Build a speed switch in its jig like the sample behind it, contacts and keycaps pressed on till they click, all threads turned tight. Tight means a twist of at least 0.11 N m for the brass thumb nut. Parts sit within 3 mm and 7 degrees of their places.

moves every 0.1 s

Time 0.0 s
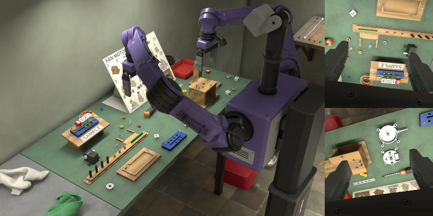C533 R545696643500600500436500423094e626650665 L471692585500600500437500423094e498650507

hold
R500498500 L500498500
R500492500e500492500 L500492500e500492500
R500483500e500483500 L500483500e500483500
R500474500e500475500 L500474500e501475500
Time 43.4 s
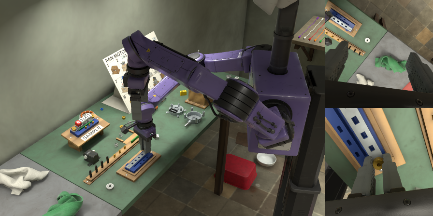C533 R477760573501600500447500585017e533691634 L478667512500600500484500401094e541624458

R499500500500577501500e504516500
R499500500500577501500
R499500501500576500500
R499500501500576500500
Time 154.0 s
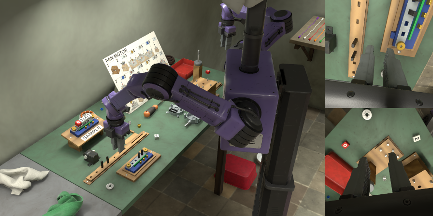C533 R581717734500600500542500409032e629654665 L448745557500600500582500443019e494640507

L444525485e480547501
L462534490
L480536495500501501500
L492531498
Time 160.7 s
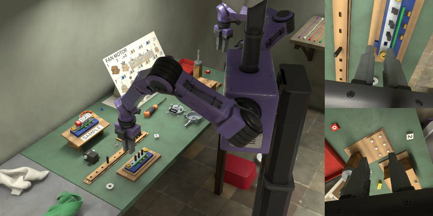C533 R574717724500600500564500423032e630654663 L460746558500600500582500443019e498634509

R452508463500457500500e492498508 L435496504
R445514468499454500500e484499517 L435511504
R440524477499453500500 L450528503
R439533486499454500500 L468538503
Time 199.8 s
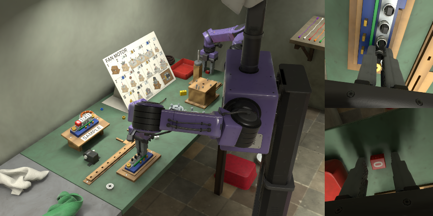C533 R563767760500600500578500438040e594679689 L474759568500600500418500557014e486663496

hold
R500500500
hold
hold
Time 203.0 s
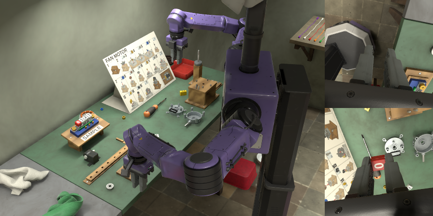C533 R512710676500600501579500439022e595672689 L475742501500600500418500557022e521663434

R462501421
R462501421
R463502420499499500500
R464502420
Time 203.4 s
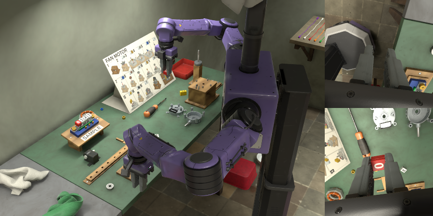C533 R499710650501600501580500440022e573673691 L475742501500600500418500557022e521663434

R465504419e422504486
R466505419499499501500e421506478
R467506419e422507471
R468507419e425508461
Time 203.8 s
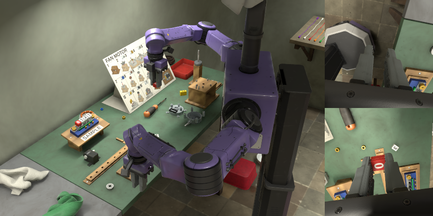C533 R488711624500600501580501441022e547674685 L475742501499600500418500557022e521664434

R470510419499499500500
R471513418
R471515418
R472518419499499500500
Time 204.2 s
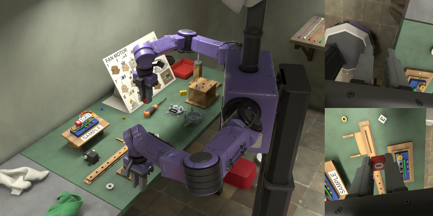C533 R479715600501600501581500441022e524676668 L475742501500600500418500557022e521663435

R473521420
R475527421
R477533423500499501500
R479543428
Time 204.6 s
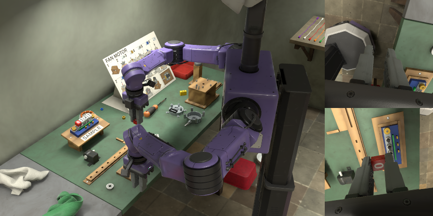C533 R469724571501600501581500442022e510680646 L475742501500600500418500557022e521663435

R482551436
R487556453499499501500
R492555469
R497545485
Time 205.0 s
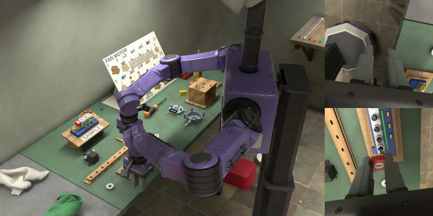C533 R464742555500600501582500442022e506689629 L475742501500600500418500557022e521663435

R499532494
R500518498
hold
R501503499
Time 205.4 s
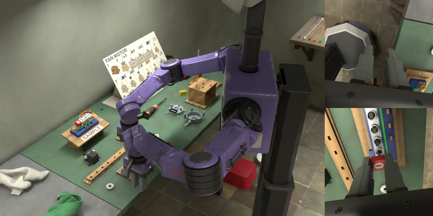C533 R464748555500600500582500443022e507693627 L475742501500600500418500557022e521663435

hold
hold
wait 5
R500504501 L500499501
R500509501
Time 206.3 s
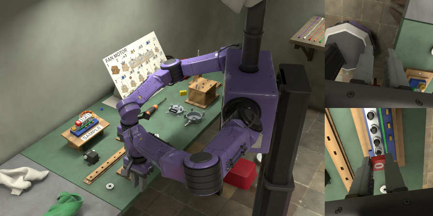C533 R464749554500600500582500443022e507694627 L475742501500600500418500557022e521663435

R500512501
R500510500 L500500500
R501506500
hold
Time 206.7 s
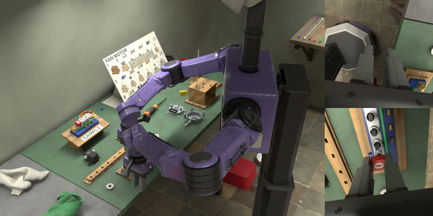C533 R464752555500600500582500443022e508695626 L475742501500600500418500557022e521663435

R501501500
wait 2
R500501500
R500503500
R500506500
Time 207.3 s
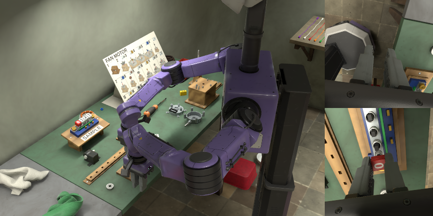C533 R464753555500600500582500443022e508696627 L475742501500600500418500557022e521663435

R500507500
R500506500
hold
hold
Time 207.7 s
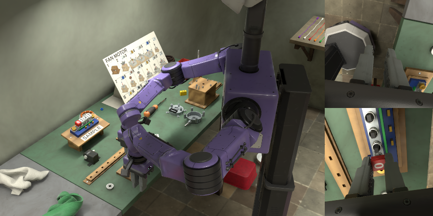C533 R464755555500600500582500443022e508697626 L475742501500600500418500557022e521663435

hold
R500500500500500500510
R500499500500500500508
hold
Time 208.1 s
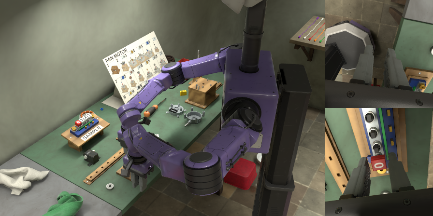C533 R464755555500600500582500443031e508697626 L475742501500600500418500557022e521663435

hold
R500498500
R500493500
R500488500
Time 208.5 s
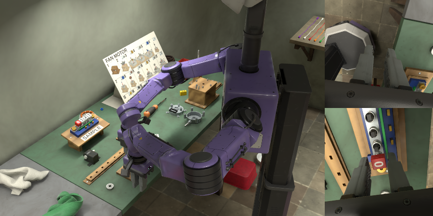C533 R464754555500600500582500443030e508696626 L475742501500600500418500557022e521663435

R500483500
R501483500
R501487500
hold
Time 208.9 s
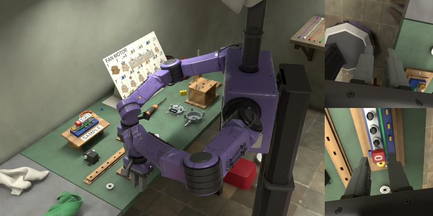C533 R465749554500600500582500443030e507694627 L475742501500600500418500557022e521663435

hold
hold
B499500500
B490500500
B475500500
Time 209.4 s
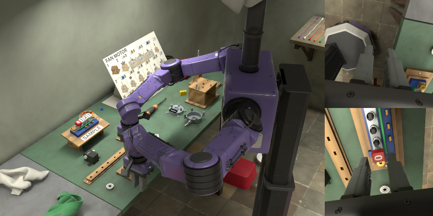C533 R465749554500600500582500443030e508693627 L475742501500600500418500557022e522663434

B460500500
B451500500
B451500500
B461500500
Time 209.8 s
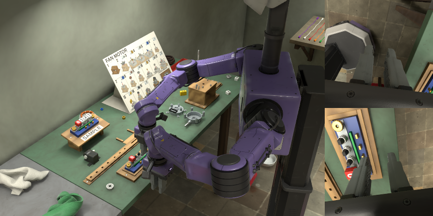C533 R484748551500600500582500443030e526693624 L495741498499600500418499557022e540663432

B478500500
hold
hold
hold
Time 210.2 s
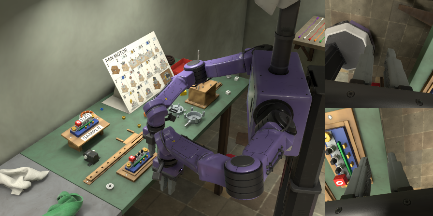C533 R489749551500600500582500443030e532693623 L499742497500600500418499557022e545663431

R501499500
hold
hold
hold
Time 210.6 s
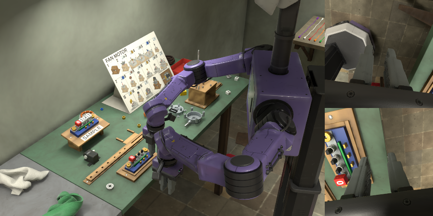C533 R489748551500600500582500443030e531693623 L500741497499600500418499557022e545663431

hold
hold
hold
R501499501
